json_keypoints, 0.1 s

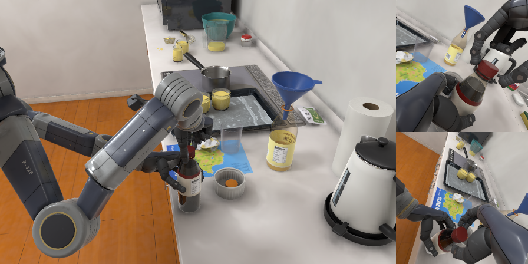R 381 -465 188, 0 0 -100, 93 37 0, 39, tips 15 20 124, 23 74 125, 7 74 125, -10 40 66, -21 39 59. L 381 -468 85, -14 -90 -41, -99 16 -3, 49, tips 20 -17 124, 22 -81 126, 6 -82 126, -12 -83 121, -28 -76 109. Camera -144 -864 678, 68 48 -55, 57 -82 -1
{"right": {"points": [381.8, -465.5, 307.8, 353.8, -476.2, 187.8, 409.0, -453.9, 187.7], "thumb": [14.7, 19.8, 124.3], "index": [23.2, 74.3, 125.0], "middle": [6.7, 74.2, 125.3], "ring": [-9.9, 40.3, 65.6], "little": [-21.0, 39.2, 59.4]}, "left": {"points": [397.5, -359.7, 134.4, 346.9, -462.4, 84.5, 415.0, -473.7, 86.5], "thumb": [19.9, -17.3, 123.7], "index": [22.5, -80.6, 125.5], "middle": [5.5, -82.2, 125.6], "ring": [-11.6, -83.3, 121.1], "little": [-27.9, -75.9, 108.9]}}

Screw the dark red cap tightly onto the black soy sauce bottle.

{"right": {"points": [383.5, -466.5, 306.9, 360.3, -474.9, 186.9, 405.6, -456.7, 186.8], "thumb": [14.8, 26.5, 124.3], "index": [23.2, 68.5, 125.0], "middle": [6.7, 67.4, 125.3], "ring": [-9.9, 40.3, 66.0], "little": [-21.4, 39.2, 58.8]}, "left": {"points": [398.9, -357.3, 121.1, 355.1, -460.6, 70.4, 409.0, -469.1, 70.5], "thumb": [20.4, -60.4, 107.7], "index": [20.0, -52.5, 119.3], "middle": [4.6, -65.8, 122.1], "ring": [-11.8, -77.2, 120.8], "little": [-27.9, -74.8, 109.0]}}
